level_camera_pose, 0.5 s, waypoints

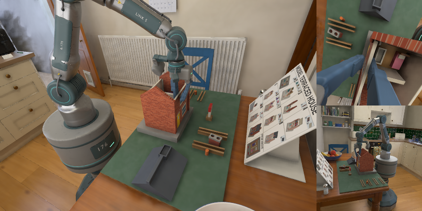R 48 399 614, -1 100 -1, -90 0 44, 15. Base. Camera 1341, -5 57 82, 100 9 0
R512600403499600499410500544015 B500500500

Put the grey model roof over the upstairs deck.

R512596403499600499410500544016
